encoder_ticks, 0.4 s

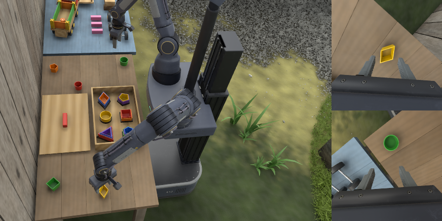R joints 18 19 -28 118 -11 32 -6, 300 -437 131, 0 0 -100, 48 88 0, 59. L joints 37 40 9 92 -34 43 -64, 446 435 73, 0 -1 -100, 84 54 -1, 55. Torso joints 519. Base. Camera 482 1043 1439, -23 -58 -79, -97 19 14
2250,2261,1727,3389,1925,2412,1975,59,2471,2508,2147,3093,1660,2535,1317,55,519,0,0,2048

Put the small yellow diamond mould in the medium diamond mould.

2250,2261,1727,3389,1925,2412,1976,59,2471,2511,2145,3091,1657,2530,1317,55,519,0,0,2048
